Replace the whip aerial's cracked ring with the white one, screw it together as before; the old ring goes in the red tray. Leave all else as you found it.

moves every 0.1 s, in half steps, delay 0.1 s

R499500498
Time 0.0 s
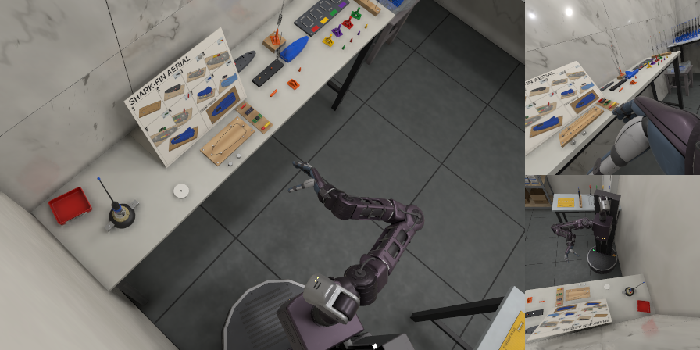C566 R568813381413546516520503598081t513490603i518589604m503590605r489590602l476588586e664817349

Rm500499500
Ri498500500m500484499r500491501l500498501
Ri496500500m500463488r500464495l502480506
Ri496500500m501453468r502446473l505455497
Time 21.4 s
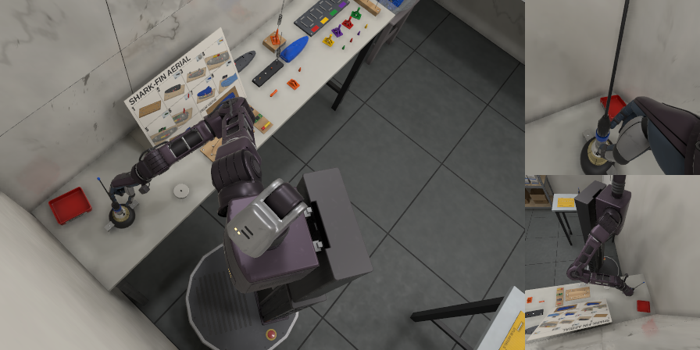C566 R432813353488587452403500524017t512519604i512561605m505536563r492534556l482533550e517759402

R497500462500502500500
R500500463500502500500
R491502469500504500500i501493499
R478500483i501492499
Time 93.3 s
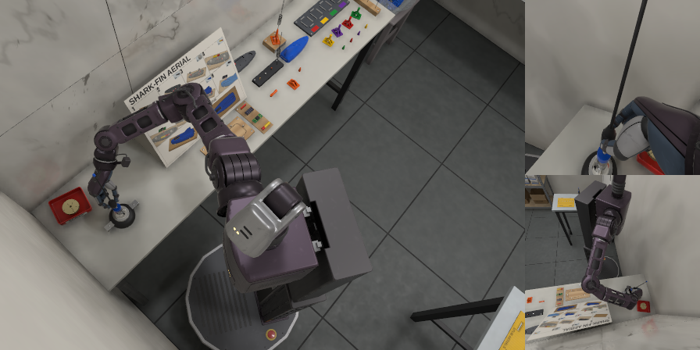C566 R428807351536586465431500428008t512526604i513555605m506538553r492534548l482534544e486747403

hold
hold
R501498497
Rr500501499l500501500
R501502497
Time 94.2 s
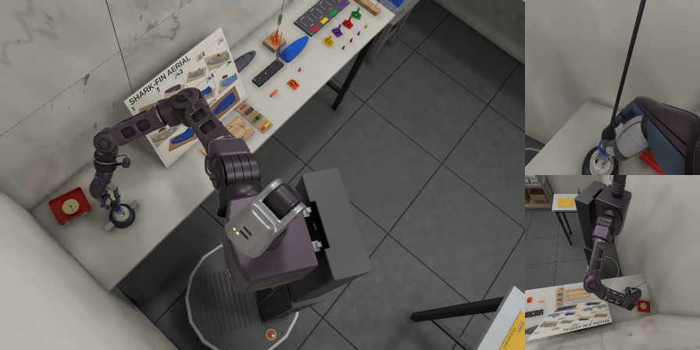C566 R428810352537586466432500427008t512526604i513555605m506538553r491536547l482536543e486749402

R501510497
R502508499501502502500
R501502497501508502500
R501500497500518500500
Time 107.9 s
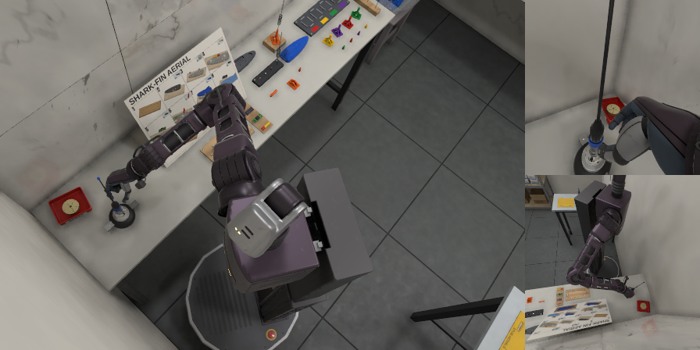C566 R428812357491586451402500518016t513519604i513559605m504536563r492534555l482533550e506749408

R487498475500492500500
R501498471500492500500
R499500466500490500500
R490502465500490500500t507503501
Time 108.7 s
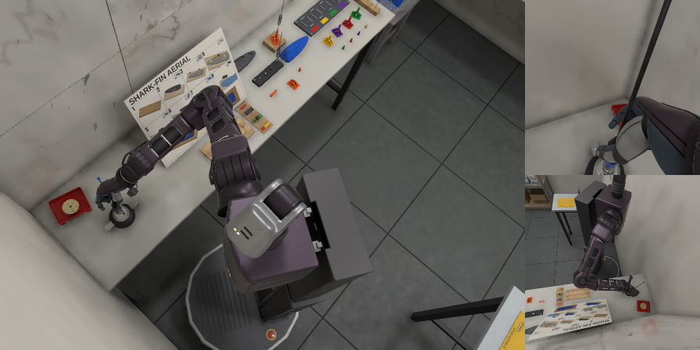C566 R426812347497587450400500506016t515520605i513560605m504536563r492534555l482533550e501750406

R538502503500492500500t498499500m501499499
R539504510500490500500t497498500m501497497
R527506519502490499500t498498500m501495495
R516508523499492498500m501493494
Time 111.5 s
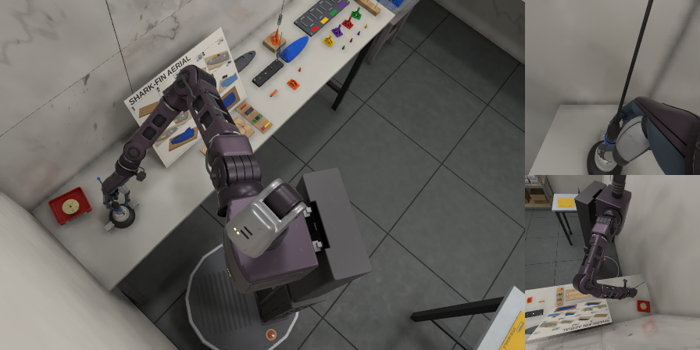C566 R431813352517587453406500466018t513519604i513565606m505535562r492534555l482533550e489734409

R489500526500492500500m500501501
R480500515500490500500i500492499
R469498498500490500500
R467500483502492499500i501500500
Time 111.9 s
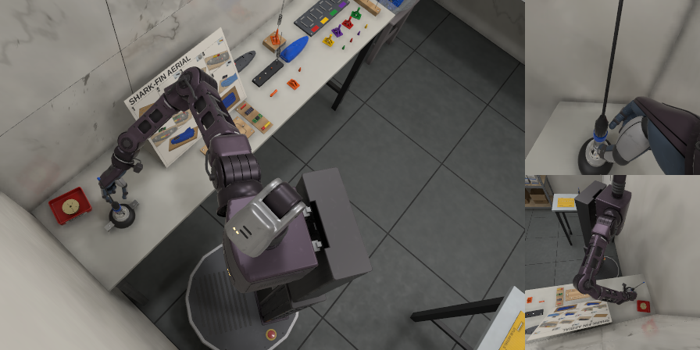C566 R428813357520586454408500460016t513519604i513558605m505536562r492534555l482533550e488737408

R474500474502492499500i500502500
R485500469500492500500
R506500474500492500500
R518498475500492500500
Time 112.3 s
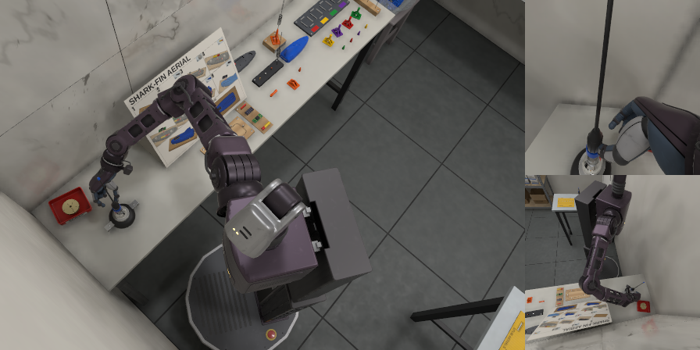C566 R423813353523587455411500455018t511517604i513559605m505536563r492534555l482533550e485740406

R517500469500490500500
R512500462500490500500t506502501
R517502467500492500500t507506501
R524500479498492501500t507510500
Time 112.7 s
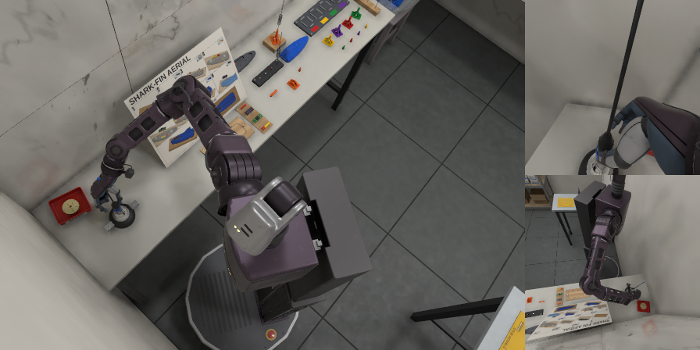C566 R427813348526587457414500449023t510512605i513559605m505536563r492534555l482533550e484741405

R530500500500492500500t504509499
R531498517500492500500t500502499
R529502527500490500500t498499500m500499499
R522504532500490500500t497497500m500497497
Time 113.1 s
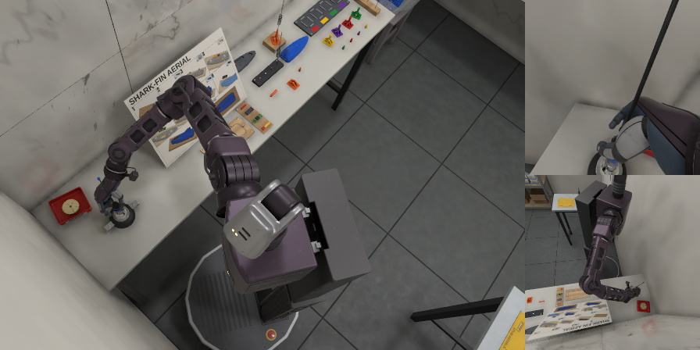C566 R430812348528587459417500444016t515521604i513559605m505540566r492534555l482533550e486739407

R508506529499492498500m500495495
R499506522499492498500m500494495
R488502522500492500500m500498499
R485502526503492501500i500495500
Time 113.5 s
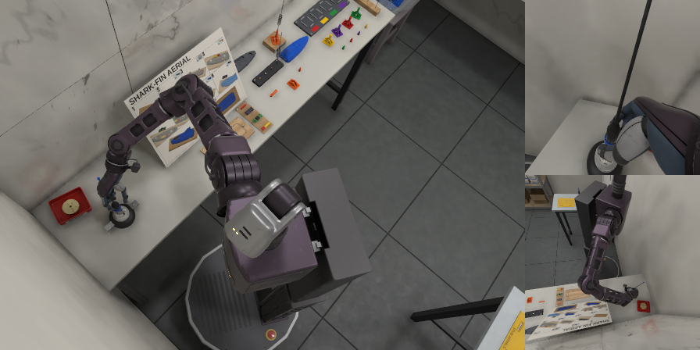C566 R431813353531586460421500439019t513519604i513565606m505536561r492534555l482533550e486741406

R481502521502492499500i500492499m500501501
R475500508500492500500i500491499
R469498489500492500500
R471498473500492500500i500500501
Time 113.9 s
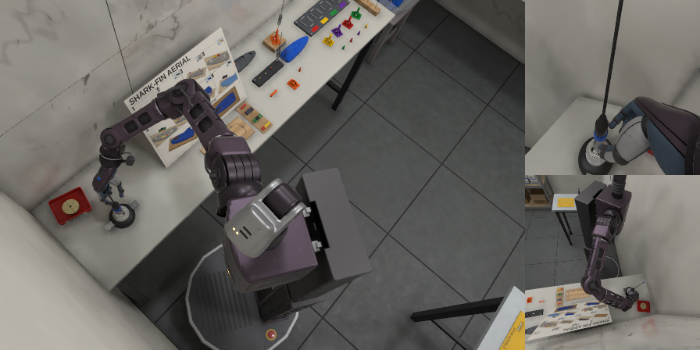C566 R426813357533586462425500434016t513519604i513558605m505536562r492534555l482533550e483744403

R482500467500490500500i500502500e476512480
R496500469501490502500i500502500
R512498478501492502500
R525498487500492500500
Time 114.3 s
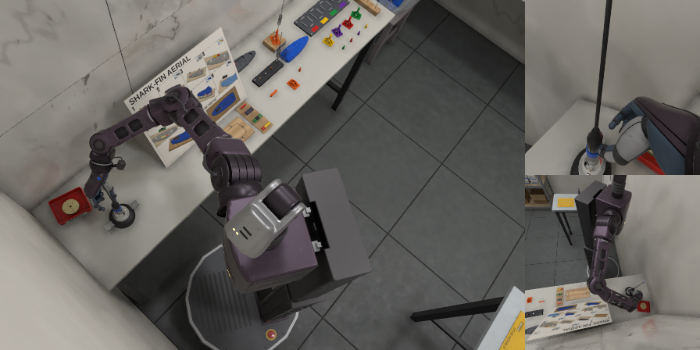C566 R423813351535587464429500430018t511518604i513559605m505536562r492534555l482533550e480746400

R530500498500492500500t503502500
R525500503500492500500t506501501
R516500502t506502501
R505500502500498500500
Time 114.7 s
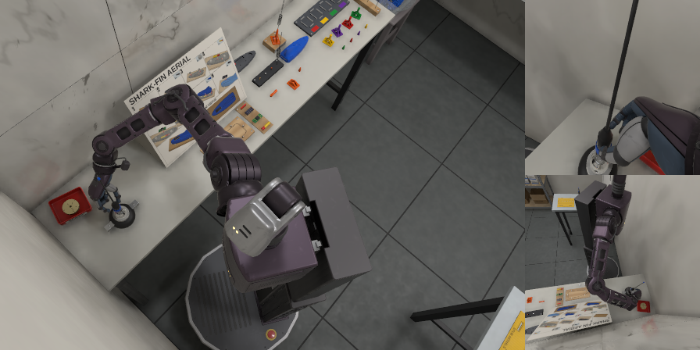C566 R428813351537587466433500426017t513519605i513559605m505536562r492534555l482533550e481745402

Rt500501500
Rt499500499
hold
Rt499499500
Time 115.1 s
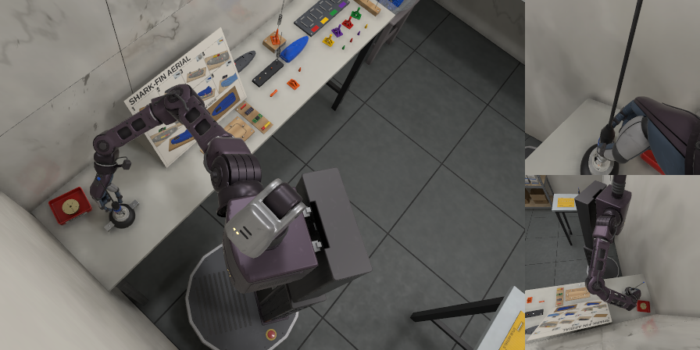C566 R428813351537587467433500426016t513520604i513559605m505536562r492534555l482533550e481745402

hold
R502498499
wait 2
Rt500502500
Rt500506500i500496500
hold
Rt500505500i500496500
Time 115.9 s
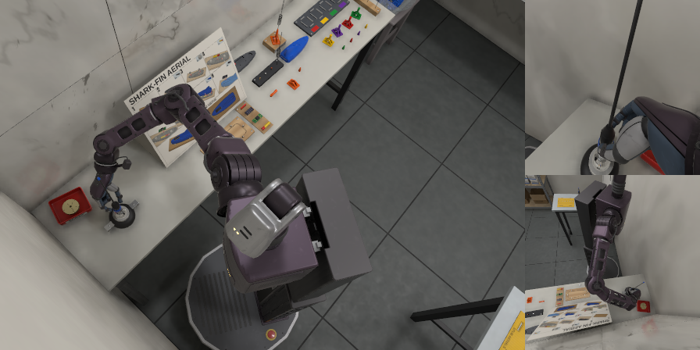C566 R428813352537587466433500426013t513522605i513558605m505536562r492534555l482533550e481745402

Rt500499500i500496500
Ri500496500
Rt500502499i500499500
Rt502521494i503483494m500500498r500500499l500500499
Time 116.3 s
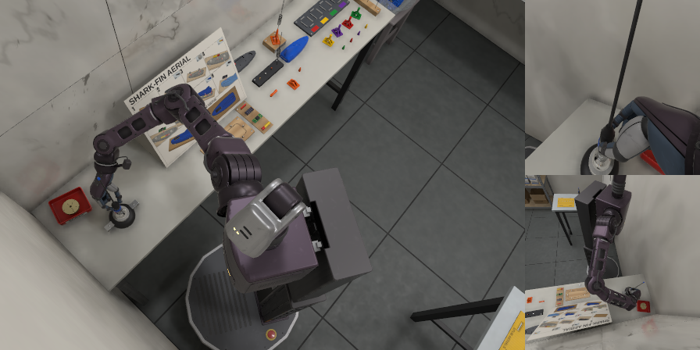C566 R428813352537587466433500426011t513522605i513555606m505536562r492534555l482533550e481745402

Rt504536483i506469483m500500497r500500497l500500498
Rt506543474i508462474l501500498
Rt506541475m500500497l501500498
Rt507541475i508462474r500500498l501500498
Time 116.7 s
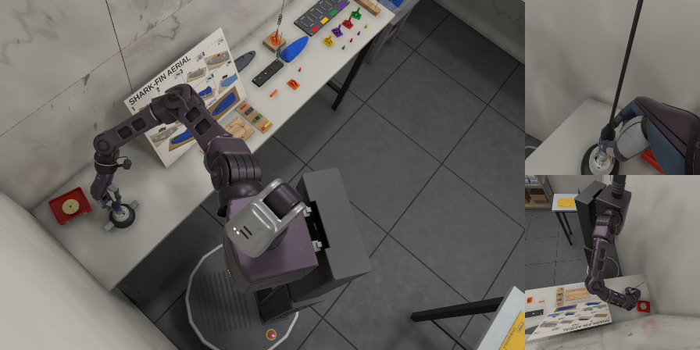C566 R428813352537587467433500425006t512526604i513553605m505537559r492534553l482533548e481745402

Rm500500497r500500498e509518496
Rr500500498l500500498e517530493
Re518536490
Rm500500498r500500498l500500498e517536489
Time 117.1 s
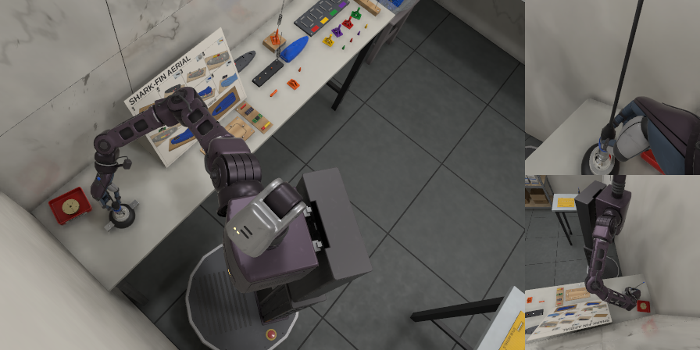C566 R428813352537587467433500425006t512526604i513554605m505537556r492534551l482533546e484749401

Re518538486
Re517538484
R498500496500504500500m500500498r500501498l500501498
R498500496500510500500
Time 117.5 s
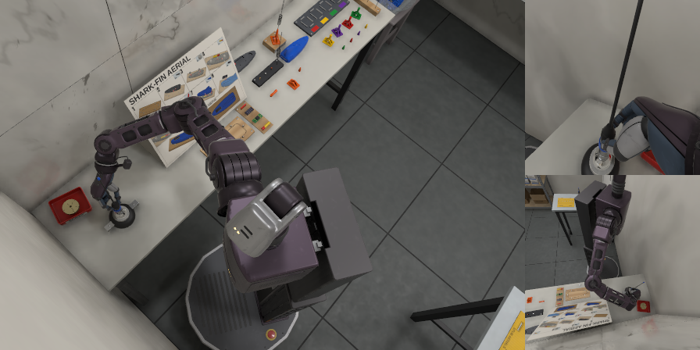C566 R428813352537587466433500426006t512526604i513553605m505537554r492534549l482533544e487755398

R499498498500520500500
R501498497500530500500t508540475m500501499r500501499l500501499
R501500497500536500500
R501500497500538500500
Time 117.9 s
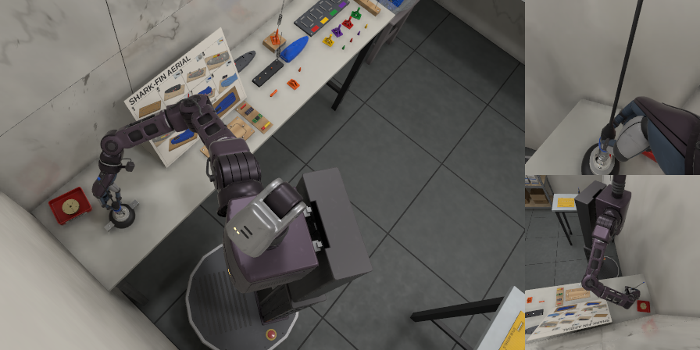C566 R428813352530587460421500439007t512526604i513553605m505537553r492535547l482535543e492753402

R501500497500538500500
R501500497500538500500
R502500499500538500500
R502500499502538499500e516476517
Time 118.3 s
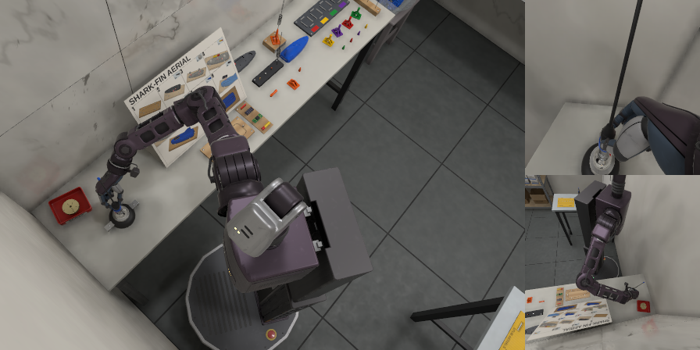C566 R429813352519587454408500462007t513526604i513553605m505538553r492535547l482535542e496748406

R500500500502538499500
R501500497500536500500t506537479i507464478r499501500
R502500495500536500500t507540475i509462474
R502498495500536500500
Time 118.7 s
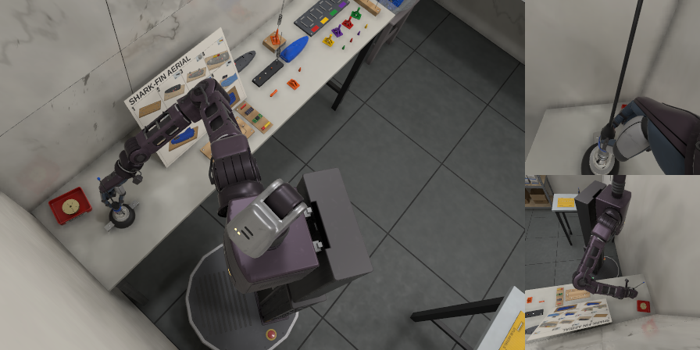C566 R429813352507587451401500486007t513526604i513553605m505538553r491536547l482535542e499745408

R502498495500538500500i509462475
R501500497501538502500i509462475
R501500497501538502500
R501500497500538500500
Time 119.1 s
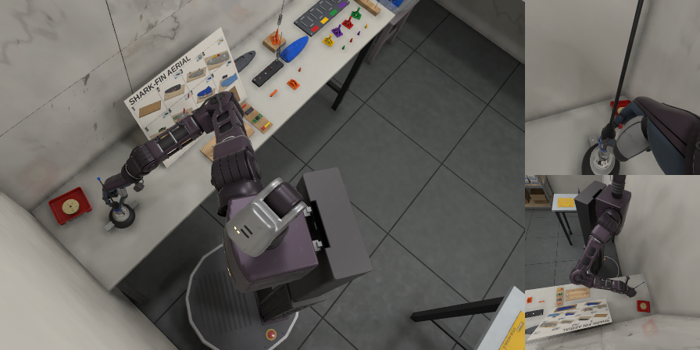C566 R429813352494587450401500511007t512526604i513554604m505538553r491536547l482535542e511758403

R501500497500538500500
R501500497500538500500
R499500498502530499500
R499498498502520499500
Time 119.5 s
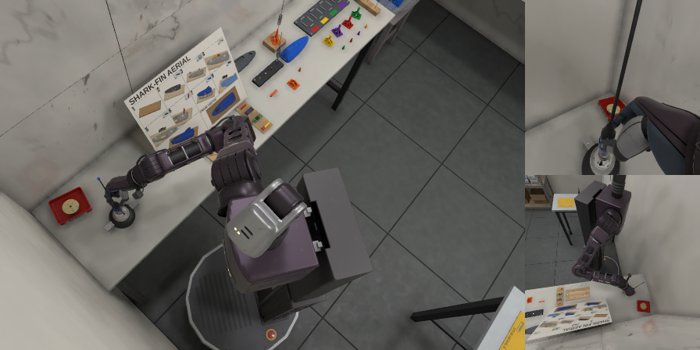C566 R429813352482586453406500535007t513526604i513554604m505538553r491536547l482535542e520770392

R499498498502514499500
R499500498500514500500
R499500498500512500500
R499498498500512500500
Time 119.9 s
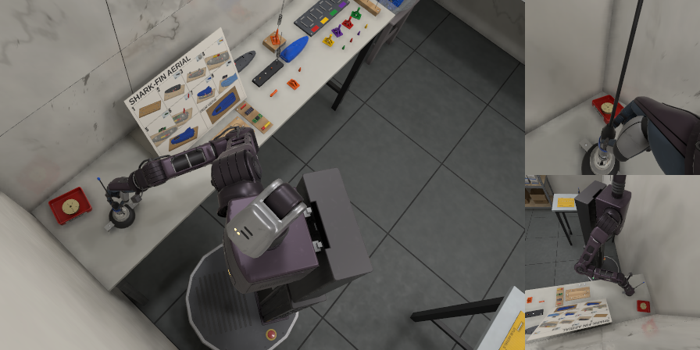C566 R429813352478587455410500544007t513527604i513554604m505538553r491536547l482535542e523774388

R499498498500520500500t507539477i509462477
R499498498500530500500i509463477
R501498497502536499500t507540475i509462475
R501498497502538499500
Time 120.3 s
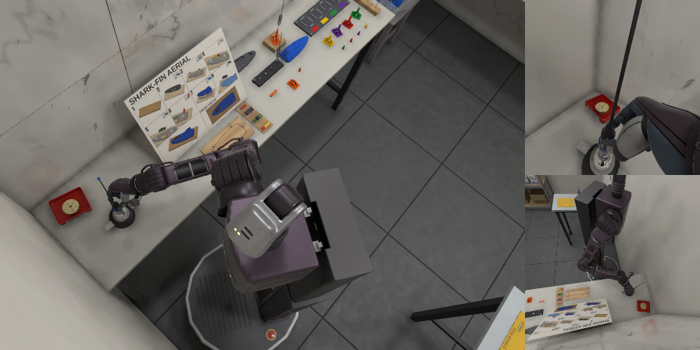C566 R429813352470587460420500559007t513526604i513553604m505538553r491536547l482535542e525780378

R501498497500530500500
R500498500500520500500
R500500500500514500500
R500498500500512500500t507537479i508465479e499508483
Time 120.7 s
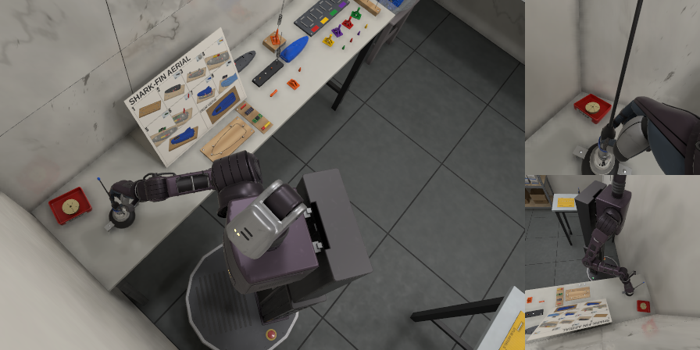C566 R429813352464587465430500572007t513526604i513553604m505538553r491536547l482535542e527785369

R499498498502512499500t507540475i509462475
R499498498502512499500
R501498497500520500500
R501500497500528500500e495512463
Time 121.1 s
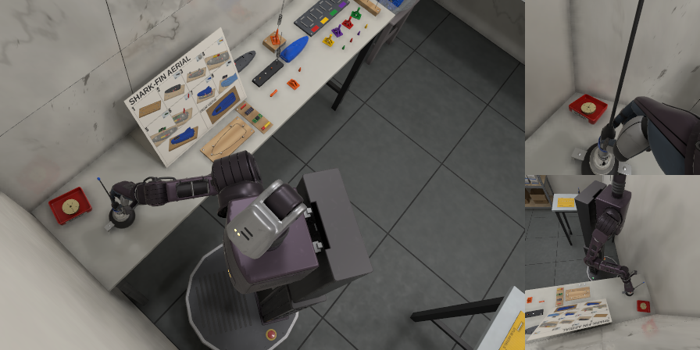C566 R429813352461587469438500578007t513526604i513553604m505538553r491536547l482535542e527787364

R501498497500528500500
R501498497500520500500
R500498500500514500500
R500498500500514500500
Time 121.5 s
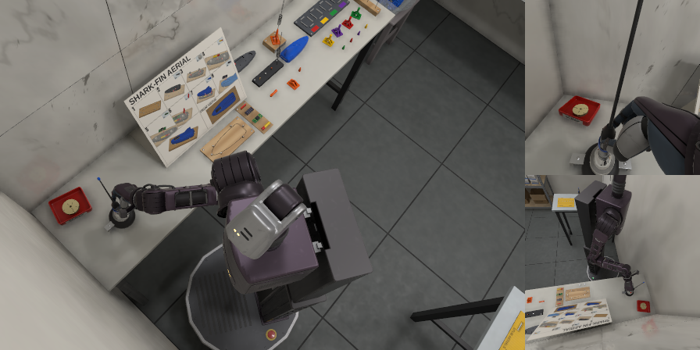C566 R429813351457586475451500587007t512526604i513553604m505538553r491536547l482535542e526789358

R500498500502514499500
R500498500502512499500
R500500500500510500500
R500500500500506500500
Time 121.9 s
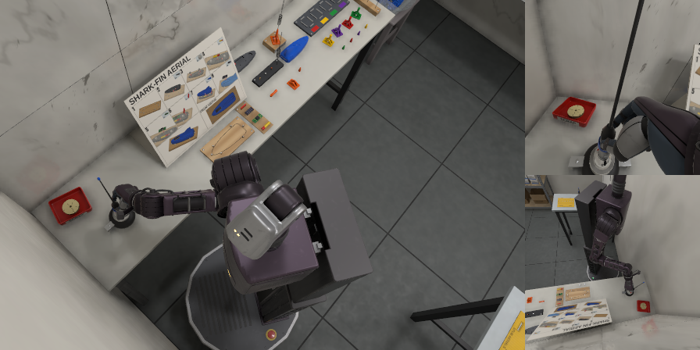C566 R429813351455587479458500591007t512526604i513553604m505538553r491536547l482535542e525790353

R500498500500504500500
R500498500502504499500
R500500500500504500500e497500499
R500500500500504500500e496500502
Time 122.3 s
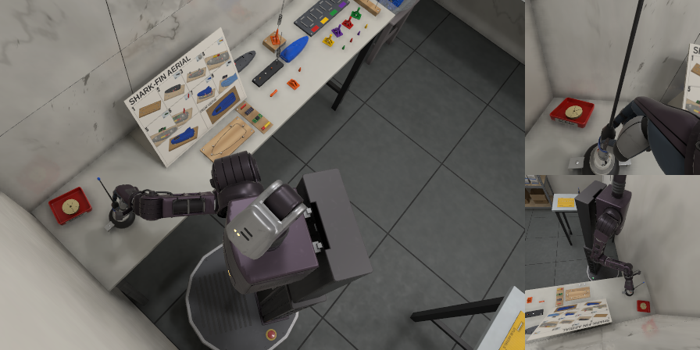C566 R429813351454587480461500592007t512526604i513553604m505538553r491536547l482535542e525790352

hold
hold
R499500498
hold
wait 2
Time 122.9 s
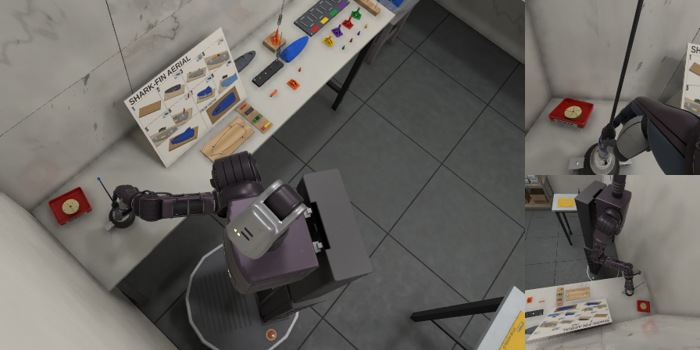C566 R429813351454587481462500593007t512526604i513553604m505538553r491536547l482535542e524790352

Rt508539477i509463477
Rt503521492i503480492
Rt500499500i500501500
Rt500498500i500503500
Rt500497499i500504500
Rt500493499i500506500m500499503r500499502l500499502
Rt501494500m500500505r500498503
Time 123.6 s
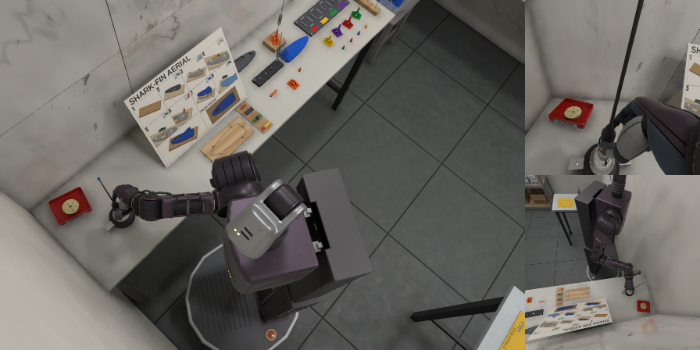C566 R429813351454587481462500592014t512521604i513558605m505537553r491536547l482535543e524790352

Rt501497501i500501501m500500505r500499505l501498505
Rm500500505r500499503l500500503
R502500499500494500500m500500504l500500502
R500500500500486500500t500501500m500500502r500500502l500500501
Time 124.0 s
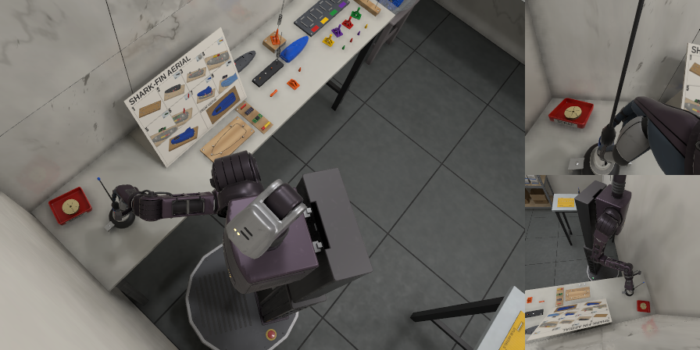C566 R429813351454587480461500592018t513518605i513560606m505537560r491534552l481534547e524790353

R499498503500468500500m500500502l500500501
R497498503500448500500l500500501
R497498503500434500500r500500502l501500501e504456624
R497498503500430500500m500500501l501500501
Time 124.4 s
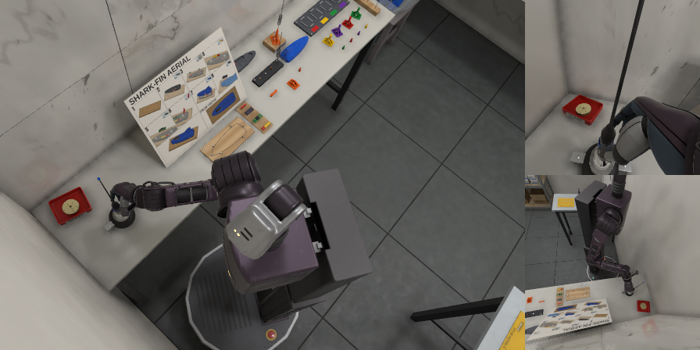C566 R429813352463587467434500575017t513519604i513559606m505537561r491534554l481533548e526785369

R494500502500428500500
R494500500500428500500r500500501l500500501
R493498499500428500500e442398624
R494498496498428501500
